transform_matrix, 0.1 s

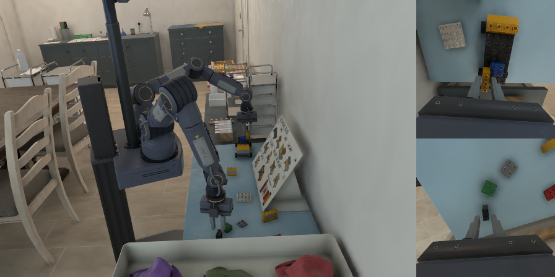R 189 -494 65, 0 0 -100, 82 -57 0, 25. L 612 164 95, 0 0 -100, -91 40 0, 23. Base. Camera -108 -1428 883, 26 87 -42, 94 -32 -7
right matrix: 0.572 0.820 0.003 0.189 0.820 -0.572 0.000 -0.494 0.002 0.002 -1.000 0.065; gripper: 0.025
left matrix: -0.404 -0.915 -0.001 0.612 -0.915 0.404 -0.004 0.164 0.004 -0.001 -1.000 0.095; gripper: 0.023
base: 0.000 0.000 0.000

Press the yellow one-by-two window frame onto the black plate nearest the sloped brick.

right matrix: 0.572 0.820 0.003 0.190 0.820 -0.572 0.001 -0.494 0.002 0.002 -1.000 0.065
left matrix: -0.405 -0.915 -0.002 0.611 -0.914 0.405 -0.005 0.164 0.005 0.000 -1.000 0.112
